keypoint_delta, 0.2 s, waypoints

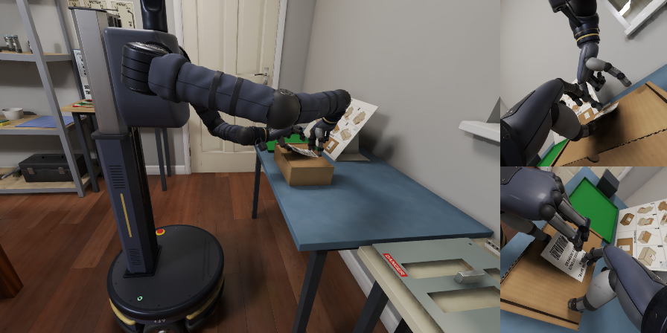R 282 329 853, 1 99 -14, -6 14 99, 77, tips 15 1 124, 23 93 125, 6 93 125, -10 41 66, -21 39 60. L 210 318 888, 74 61 28, -60 79 -15, 42, tips 15 -18 124, 24 -75 126, 6 -75 125, -10 -40 66, -22 -39 59. Base. Camera 1182, 3 44 90, 100 -6 0

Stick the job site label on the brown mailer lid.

R497509498t500501500i500500500m500501500l500500500 L500500500503497500497504499t501500500i500500500m500500500r500500500l500500501 B500500500
